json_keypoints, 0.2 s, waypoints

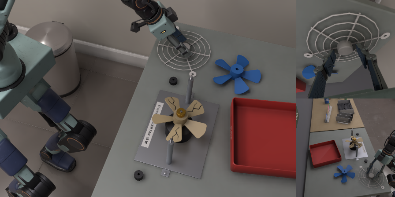R 462 401 31, 41 38 -83, -68 73 0, 58. Base. Camera 822 -453 1018, -29 50 -82, 86 51 0
{"arm": {"points": [412.2, 354.7, 130.0, 488.3, 372.4, 30.9, 434.9, 429.2, 30.7]}, "base": [0.0, 0.0, 0.000]}

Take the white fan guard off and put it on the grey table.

{"arm": {"points": [413.1, 353.8, 142.6, 488.5, 371.3, 43.0, 435.6, 428.6, 43.5]}, "base": [0.2, 0.0, 0.000]}
